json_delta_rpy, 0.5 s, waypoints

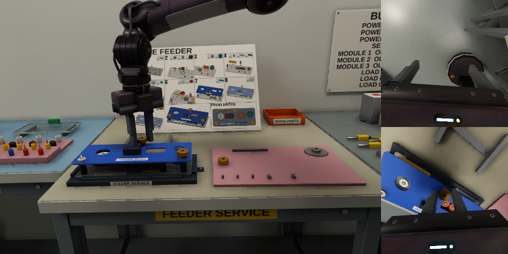R 509 -131 69, 0 0 -100, -22 -98 0, 32. L 486 356 158, 0 0 -100, 0 -100 0, 110. Base. Camera -14 278 307, 63 -71 -31, -76 -65 -4

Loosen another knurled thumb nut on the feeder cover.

{"right": {"position": {"x": -0.2, "y": -0.7, "z": 0.2}, "rotation": {"roll": 0.3, "pitch": 0.0, "yaw": -7.8}, "grip": 0.00}, "left": {"position": {"x": -0.1, "y": 0.1, "z": 0.2}, "rotation": {"roll": 0.1, "pitch": -0.1, "yaw": 0.0}}}
